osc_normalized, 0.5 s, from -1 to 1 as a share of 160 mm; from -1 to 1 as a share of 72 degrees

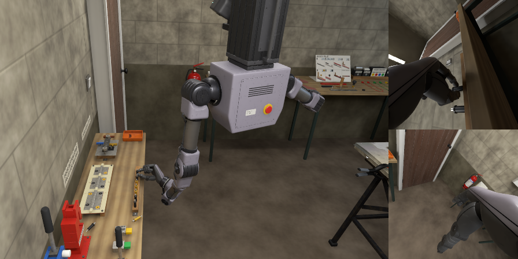R 454 -396 1216, 0 0 -100, 100 0 0, 96, tips 15 -12 123, 26 105 124, 5 106 125, -16 106 122, -40 102 103. L 358 372 899, 32 94 13, -86 34 -38, 2, tips 15 -34 124, 21 -56 125, 5 -44 67, -12 -41 60, -27 -39 54. Base. Camera -965 788 1892, 77 -43 -46, -46 -88 5

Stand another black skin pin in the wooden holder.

[0.000, 0.000, 0.000, 0.000, 0.000, 0.000, -1.00, 0.000, 0.000, 0.000, 0.000, 0.000, 0.000, 0.000, 0.000, 0.000, 0.000, 0.000, 0.000, 0.000, 0.000, 0.000, -0.001, 0.000, -0.022, 0.000, 0.000, 0.000, 1.00, 0.000, 0.000, 0.000, 0.000, 0.000, 0.000, 0.000, 0.000, 0.000, 0.000, 0.000, 0.000, 0.000, 0.000, 0.000, 0.000, 0.000, 0.000]
